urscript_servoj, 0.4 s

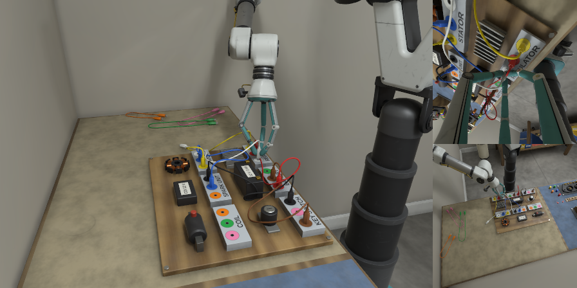R joints 53 97 -94 139 -121 38 71, 245 -250 43, 25 30 -92, -92 38 -12, 6, tips 0 -9 198, 7 5 199, -9 5 199. Torso joints 466. Base. Camera 785 384 474, -48 -76 -44, -85 53 0
servoj([0.9252, 1.6900, -1.6461, 2.4203, -2.1074, 0.6651, 1.2337])
rq_move(246)
set_thumb([0.000, -0.009, 0.198])
set_index([0.007, 0.005, 0.199])
set_middle([-0.009, 0.005, 0.199])
set_torso([0.466])
set_base([0.000, 0.000, 0.0000])

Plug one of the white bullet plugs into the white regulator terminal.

servoj([0.9159, 1.6628, -1.6591, 2.4004, -2.1386, 0.6575, 1.2562])
rq_move(230)
set_thumb([0.000, 0.009, 0.191])
set_index([-0.016, -0.009, 0.188])
set_middle([0.014, -0.008, 0.188])
